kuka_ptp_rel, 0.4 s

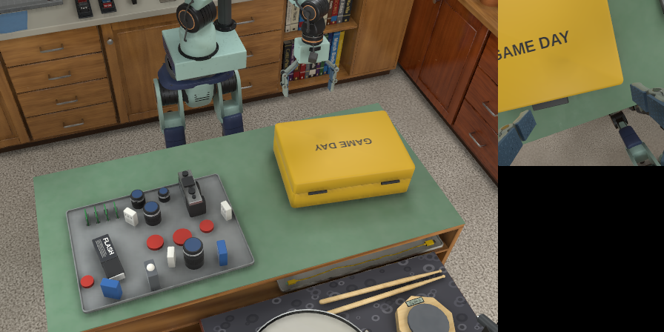R joints -35 17 -1 100 -7 56 43, 460 250 1132, 15 -3 -99, -11 -99 1, 138. Torso joints 431. Base. Camera 1698 -393 2294, -63 23 -74, 32 95 2

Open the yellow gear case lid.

PTP_REL {A1 -8.68, A2 6.91, A3 0.65, A4 0.52, A5 -4.62, A6 -7.41, A7 14.31}
